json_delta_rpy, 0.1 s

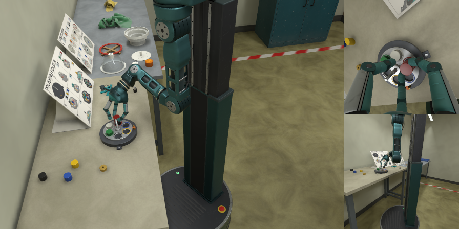R 254 -259 79, 38 -3 -92, -92 8 -38, 34, tips 0 -24 152, 23 13 153, -22 13 153. Base. Camera 761 757 1018, -50 -57 -65, -73 68 -4

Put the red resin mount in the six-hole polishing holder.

{"arm": {"position": {"x": 0.2, "y": -0.2, "z": -1.3}, "grip": 0.12, "index": {"index_x": -1.3, "index_y": -0.2, "index_z": -0.4}}}
